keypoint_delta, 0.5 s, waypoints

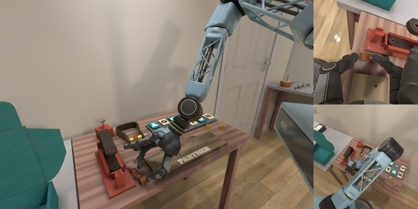R -48 435 428, -61 75 -27, -59 -20 78, 38, tips 0 -32 176, 30 118 163, 0 29 178, -30 118 163. Camera 497, -1 38 93, 100 2 0

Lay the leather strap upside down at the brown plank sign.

R502540495491495501489488509t500500500i500507494m500500500r500507494
